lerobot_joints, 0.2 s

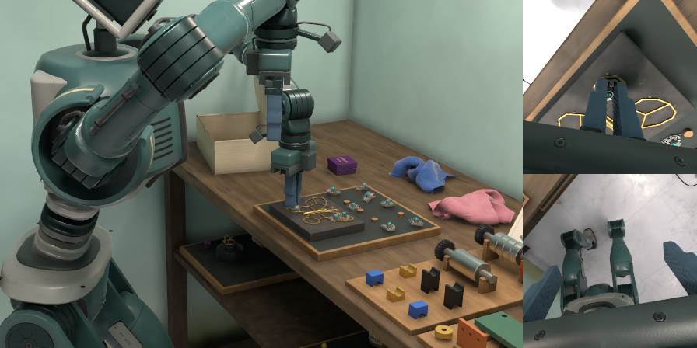R joints 139 41 -100 113 -47 97 -109, 323 -141 1171, 0 0 -100, 0 -100 0, 110. L joints 110 63 -125 126 -93 70 31, 354 257 879, 0 -1 -100, 50 87 -1, 8. Torso joints 370. Base. Camera 354 -1452 1567, -4 94 -35, 100 4 1
{"right_j1.pos": 139.2, "right_j2.pos": 40.9, "right_j3.pos": -100.2, "right_j4.pos": 113.0, "right_j5.pos": -47.4, "right_j6.pos": 96.8, "right_j7.pos": -108.7, "right_grip.pos": 100, "left_j1.pos": 109.5, "left_j2.pos": 62.6, "left_j3.pos": -125.0, "left_j4.pos": 126.2, "left_j5.pos": -92.9, "left_j6.pos": 70.4, "left_j7.pos": 31.4, "left_grip.pos": 7, "t1.pos": 370.2, "forward.pos": 0.0, "left.pos": 0.0, "turn_left.pos": 0.0}

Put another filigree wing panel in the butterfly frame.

{"right_j1.pos": 139.4, "right_j2.pos": 40.8, "right_j3.pos": -100.1, "right_j4.pos": 112.7, "right_j5.pos": -47.1, "right_j6.pos": 97.1, "right_j7.pos": -108.8, "right_grip.pos": 100, "left_j1.pos": 107.0, "left_j2.pos": 63.2, "left_j3.pos": -122.6, "left_j4.pos": 126.1, "left_j5.pos": -93.8, "left_j6.pos": 71.2, "left_j7.pos": 31.5, "left_grip.pos": 6, "t1.pos": 367.8, "forward.pos": 0.0, "left.pos": -0.1, "turn_left.pos": 0.0}
